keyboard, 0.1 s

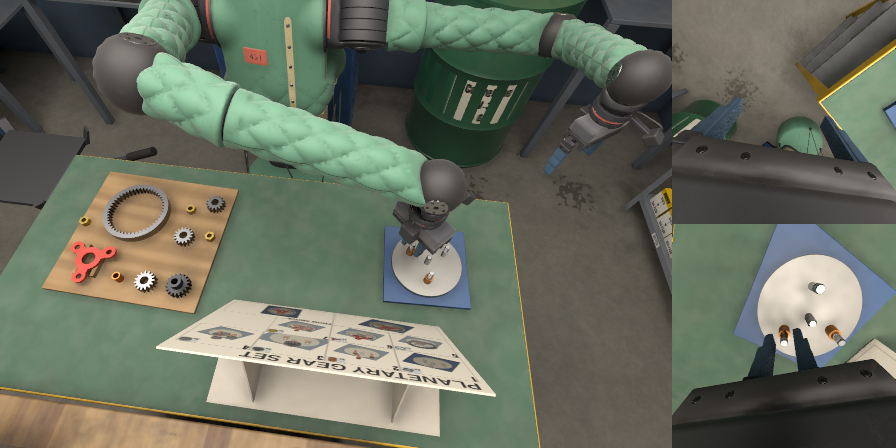R 172 689 352, 0 100 0, 62 0 -79, 26. L 521 617 531, 0 100 0, -88 0 -47, 110. Camera 746, 1 86 50, 100 -2 0

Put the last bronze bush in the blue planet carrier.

R> a5 r13 s1 e1
